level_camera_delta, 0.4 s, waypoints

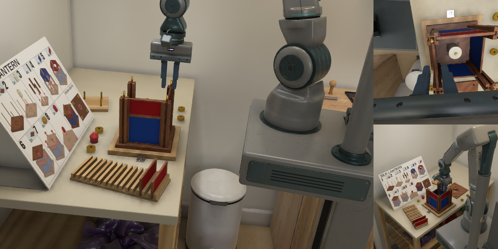R -17 417 1101, -1 100 0, -100 -1 7, 19. Base. Camera 619, 4 44 90, 100 -8 0

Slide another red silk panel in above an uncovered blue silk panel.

R484510397500512499500 B500500500
